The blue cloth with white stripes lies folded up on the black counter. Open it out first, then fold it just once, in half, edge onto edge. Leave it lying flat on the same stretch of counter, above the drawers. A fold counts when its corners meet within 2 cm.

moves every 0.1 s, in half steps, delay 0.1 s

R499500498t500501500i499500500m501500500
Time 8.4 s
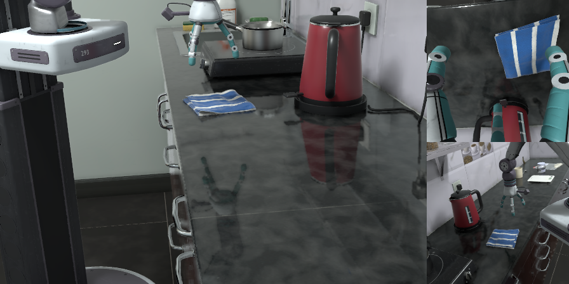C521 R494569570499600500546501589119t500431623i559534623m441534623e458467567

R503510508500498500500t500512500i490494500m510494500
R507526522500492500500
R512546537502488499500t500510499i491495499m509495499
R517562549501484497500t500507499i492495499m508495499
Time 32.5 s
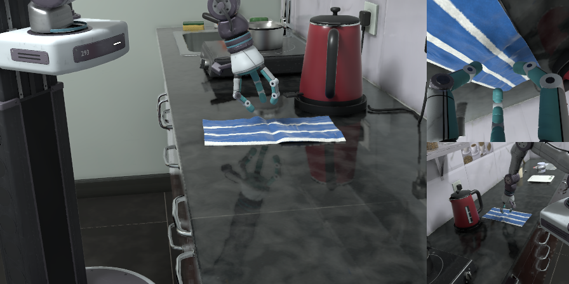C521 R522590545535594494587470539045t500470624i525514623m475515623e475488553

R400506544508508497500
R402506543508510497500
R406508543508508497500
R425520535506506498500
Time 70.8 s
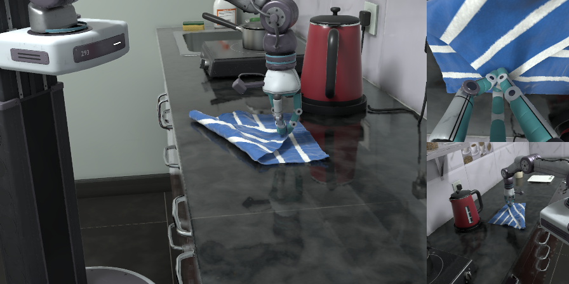C521 R533596517504600498538500592000t500498624i504502628m492505626e481519538

R515500486497518488500
R520500480497524483500
R522500479497526483500
R522502479498526482500
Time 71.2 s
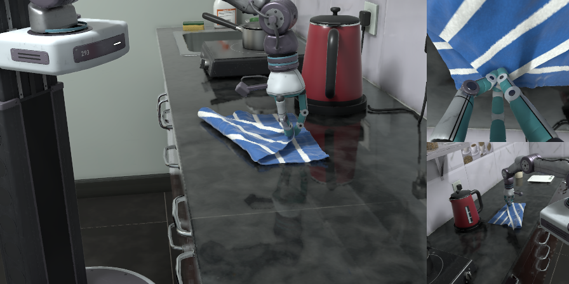C521 R537597514512599495550498587000t500498624i504502628m492505626e480518537

R521502477498526482500
R519502474498528482500
R516502473500528481500
R515504472500528481500
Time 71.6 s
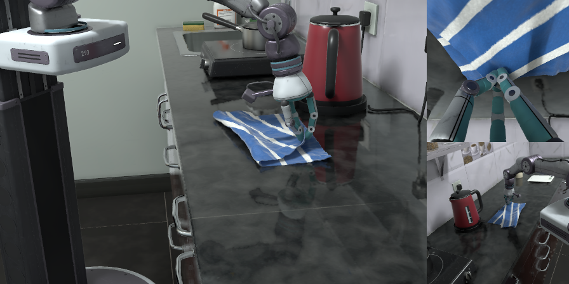C521 R542597509522597490565492575000t500498624i504502628m492505626e480520536

R512504471501526483500
R511502472501522483500
R509500477500518486500
R505500485502512492500
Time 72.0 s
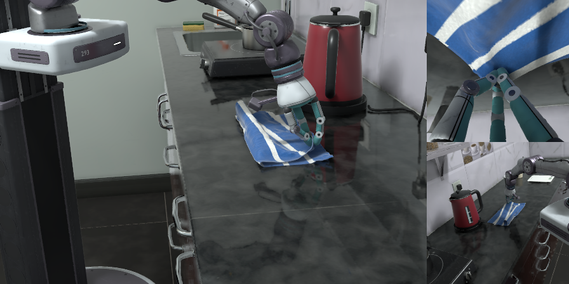C521 R545598504532594485576484563000t500498624i504502628m492505626e479521534

hold
hold
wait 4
R494498499
hold
